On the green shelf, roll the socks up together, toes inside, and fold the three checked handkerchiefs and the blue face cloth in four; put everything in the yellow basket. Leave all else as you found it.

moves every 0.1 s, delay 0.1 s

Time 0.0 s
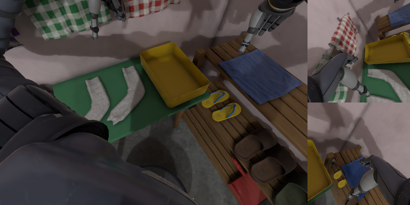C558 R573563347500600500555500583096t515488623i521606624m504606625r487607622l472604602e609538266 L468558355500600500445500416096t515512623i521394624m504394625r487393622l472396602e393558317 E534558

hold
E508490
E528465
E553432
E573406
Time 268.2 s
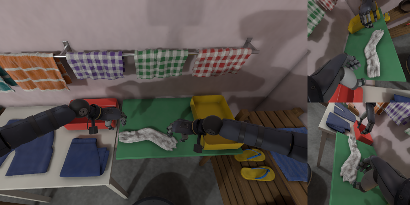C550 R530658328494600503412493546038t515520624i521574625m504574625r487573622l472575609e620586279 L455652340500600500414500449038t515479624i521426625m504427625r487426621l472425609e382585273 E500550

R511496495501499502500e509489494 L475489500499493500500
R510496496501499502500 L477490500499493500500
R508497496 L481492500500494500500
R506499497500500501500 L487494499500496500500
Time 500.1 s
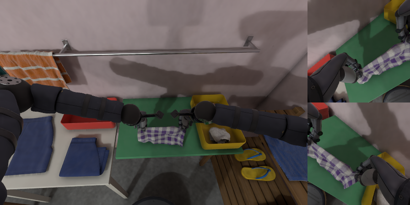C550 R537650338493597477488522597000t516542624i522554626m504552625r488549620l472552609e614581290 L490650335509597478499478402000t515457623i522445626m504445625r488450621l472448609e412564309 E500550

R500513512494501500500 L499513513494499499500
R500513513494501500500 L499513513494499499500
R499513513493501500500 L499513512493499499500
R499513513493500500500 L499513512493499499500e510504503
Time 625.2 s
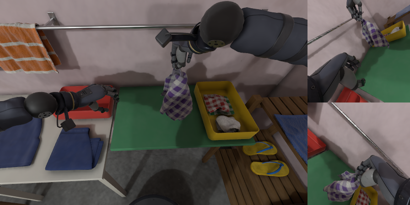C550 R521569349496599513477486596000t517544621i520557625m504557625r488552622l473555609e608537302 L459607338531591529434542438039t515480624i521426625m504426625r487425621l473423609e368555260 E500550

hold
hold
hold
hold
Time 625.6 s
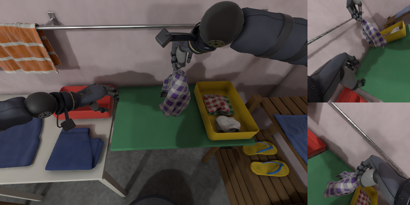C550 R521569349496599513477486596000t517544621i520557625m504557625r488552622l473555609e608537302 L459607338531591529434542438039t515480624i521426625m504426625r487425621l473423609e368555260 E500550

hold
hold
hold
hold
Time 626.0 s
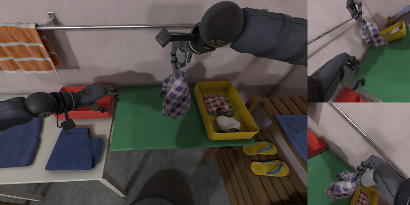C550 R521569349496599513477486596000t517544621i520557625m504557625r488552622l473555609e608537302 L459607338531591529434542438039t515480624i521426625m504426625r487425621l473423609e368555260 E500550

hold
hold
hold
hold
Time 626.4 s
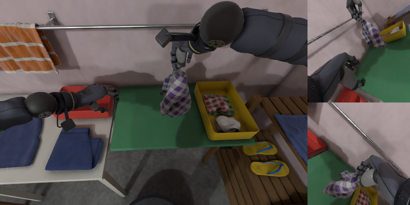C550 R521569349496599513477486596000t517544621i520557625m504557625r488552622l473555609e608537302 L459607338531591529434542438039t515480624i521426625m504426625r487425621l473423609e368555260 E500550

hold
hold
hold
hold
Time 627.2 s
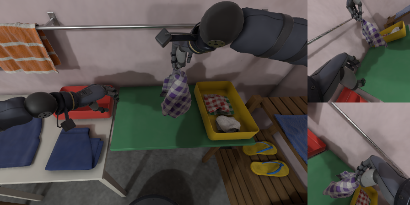C550 R521569349496599513477486596000t517544621i520557625m504557625r488552622l473555609e608537302 L459607338531591529434542438039t515480624i521426625m504426625r487425621l473423609e368555260 E500550

hold
hold
hold
hold
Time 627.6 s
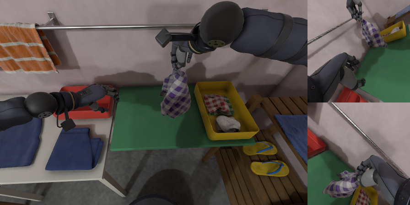C550 R521569349496599513477486596000t517544621i520557625m504557625r488552622l473555609e608537302 L459607338531591529434542438039t515480624i521426625m504426625r487425621l473423609e368555260 E500550

hold
hold
hold
hold
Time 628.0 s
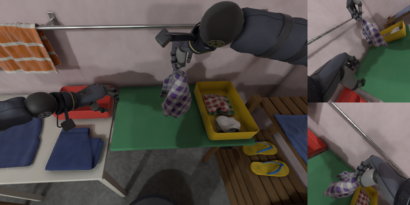C550 R521569349496599513477486596000t517544621i520557625m504557625r488552622l473555609e608537302 L459607338531591529434542438039t515480624i521426625m504426625r487425621l473423609e368555260 E500550

hold
hold
hold
hold
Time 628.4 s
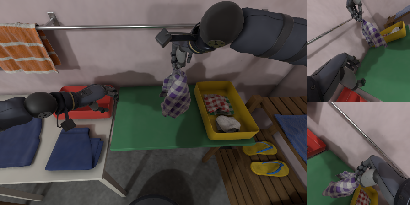C550 R521569349496599513477486596000t517544621i520557625m504557625r488552622l473555609e608537302 L459607338531591529434542438039t515480624i521426625m504426625r487425621l473423609e368555260 E500550

hold
hold
hold
hold
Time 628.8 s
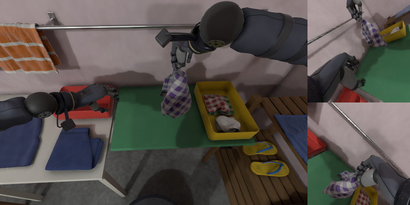C550 R521569349496599513477486596000t517544621i520557625m504557625r488552622l473555609e608537302 L459607338531591529434542438039t515480624i521426625m504426625r487425621l473423609e368555260 E500550

hold
hold
hold
hold
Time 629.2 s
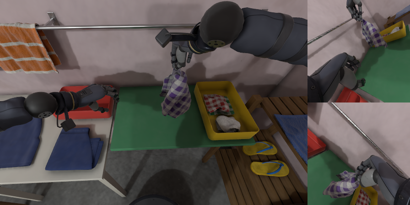C550 R521569349496599513477486596000t517544621i520557625m504557625r488552622l473555609e608537302 L459607338531591529434542438039t515480624i521426625m504426625r487425621l473423609e368555260 E500550

hold
hold
L504499502498498498500
L509498505495497496500t500499500r500501500l500501500
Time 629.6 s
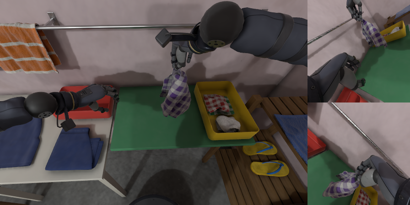C550 R521569349496599513477486596000t517544621i520557625m504557625r488552622l473555609e608537302 L459607338531591529434542438039t515480624i521426625m504426625r487425621l473423609e368555260 E500550

L513498507492495494500t501495500i500502500m500501500
L516497509491493492500t500500501i499500500m501500500
L518498509490493491500t500496500i500502500m500501500r500501500l500501500
L518497509490493490500t500501500i500499500m500499500r500501500l500501500
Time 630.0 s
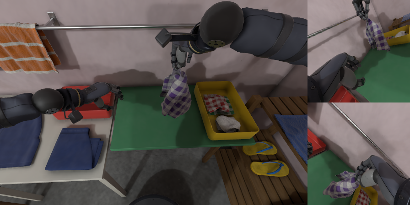C550 R521569349496599513477486596000t517544621i520557625m504557625r488552622l473555609e608537302 L465606341537590522443541429036t515478624i521427625m504427625r487426621l473424609e370558265 E500550

L517497509490493490500t500496499i500502500m500501500e508505516
L517498508490493491500t500501500i500499500m500499500r500501500l500501500
L518497509490493491500t500496500i500502500m500501500
L518497509490493491500t500501500i500502500m500502500r500502500l500502500
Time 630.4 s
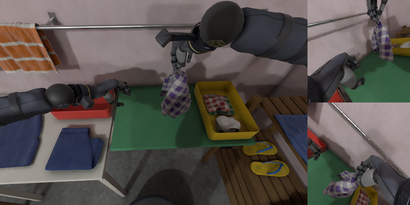C550 R521569349496599513477486596000t517544621i520557625m504557625r488552622l473555609e608537302 L473605345548587513457536417034t515476624i521428625m504427625r487427621l473425609e374561273 E500550

L517498509490493491500t500496500i500503500m500501500
L517498509490493491500t500501500m500502500
L517497509490493491500t500497500m501500500
L518498508490493491500t500501500m500502500r500501500l500501500
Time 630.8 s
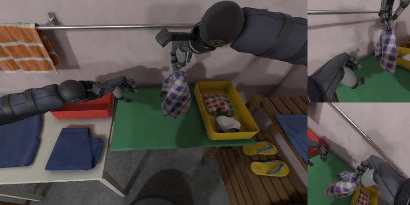C550 R521569349496599513477486596000t517544621i520557625m504557625r488552622l473555609e608537302 L481603348559580505471528408031t515475624i521430625m504428625r487429621l473427609e379565279 E500550

L518498508490493491500t500498500i500501500m500500501
L517498509490493491500t500501500m500502500r500501500l500502500
L517498508490493491500t500497500i500502500m500500499r500501500
L518499507490493491500t500501500i500501500m500502500
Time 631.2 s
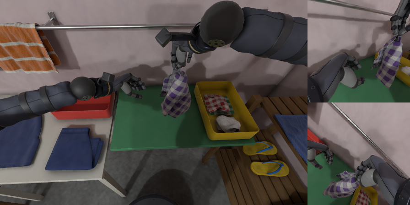C550 R521569349496599513477486596000t517544621i520557625m504557625r488552622l473555609e608537302 L489602352570571500484516402029t515474624i521431625m504429625r487430621l473428609e384571285 E500550

L518501507491493491500t500497500i500501500m500501500
L517503506493493491500t500502500
L517506503495493490500m500501500
L517508502497493490500
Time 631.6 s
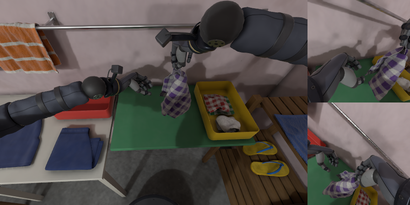C550 R521569349496599513477486596000t517544621i520557625m504557625r488552622l473555609e608537302 L498602355580561499496503400026t515473624i521432625m504431625r487431621l473429609e390578288 E500550

L516509501498494492500i500499500
L515509500499496495500e513520499
L514508500500498497500e512513501
L513508500500499499500
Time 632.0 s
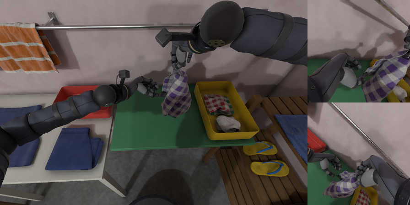C550 R521569349496599513477486596000t517544621i520557625m504557625r488552622l473555609e608537302 L505606356586551504505500400029t515475624i521432625m504432625r487431621l473429609e396588288 E500550

L512507500
L511506500
L509505500
L506504501
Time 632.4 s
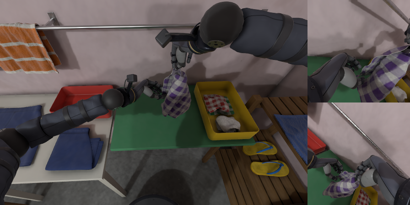C550 R521569349496599513477486596000t517544621i520557625m504557625r488552622l473555609e608537302 L511609356587550505506499400029t515475624i521431625m504432625r487431621l473429609e401593289 E500550

hold
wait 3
Lt500498500i500502500m500501500r500502500l500502500
Lt500496500
L500500499t500498500m500501500
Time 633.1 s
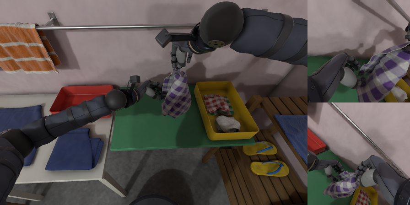C550 R521569349496599513477486596000t517544621i520557625m504557625r488552622l473555609e608537302 L512610357587550505506500400028t515475624i521432625m504432625r487431621l473429609e403594289 E500550

Lt500494499i500503500m500502500
Lt500498500m500503500r500503500l500503500
Lt500498500m500501500
L501500499t500493498i500504499m500502499r500505500l500505500
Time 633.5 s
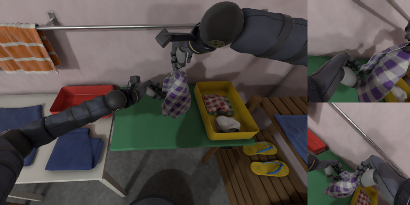C550 R521569349496599513477486596000t517544621i520557625m504557625r488552622l473555609e608537302 L512610356587550505506500400020t515470624i521435625m504434625r487433621l473431609e403594289 E500550

Lt500501500i501500500m499500500
L500499499t500497500i500502500m500502500r500504500l500504500
L500499499t500502502l500503500
L500499499t500499501i500504500m500504500r500504500l500505500
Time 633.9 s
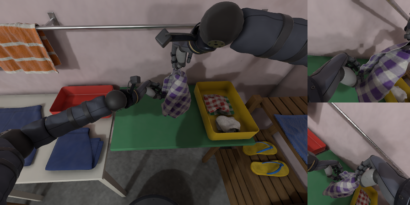C550 R521569349496599513477486596000t517544621i520557625m504557625r488552622l473555609e608537302 L512610356587550505506500400017t515468623i521437625m504435625r487438621l473436609e403594289 E500550

L501500498t500497500i500504500m500504500r500504500
Lt500495500i500504500m500504500r500504500
Li500504500m500504500
Lt500497500i500503500m500504500
